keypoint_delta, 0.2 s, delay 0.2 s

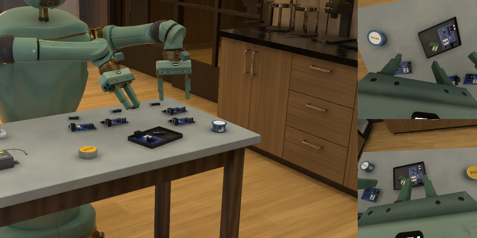R -135 480 1614, 55 70 -46, -64 0 -77, 30. L 0 476 1704, 6 97 -22, -97 1 -24, 79. Camera 594, 1 31 95, 100 -3 0

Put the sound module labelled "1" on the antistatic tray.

R491468509526499530475499469 L500500500496500499504500501
